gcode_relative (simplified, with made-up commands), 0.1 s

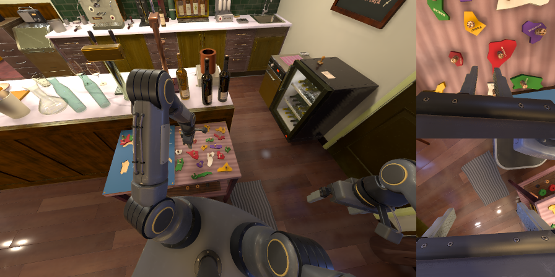R 236 -330 287, 0 0 -100, 0 100 0, 110. L 458 248 68, 0 1 -100, -99 -13 0, 27. Base. Camera 42 20 766, 56 16 -81, 28 -96 0

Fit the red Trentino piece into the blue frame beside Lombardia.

T2 G91 G1 X0.8 Y-27.4 Z0.2 A-0.1 B0.0 C1.0 S27.2
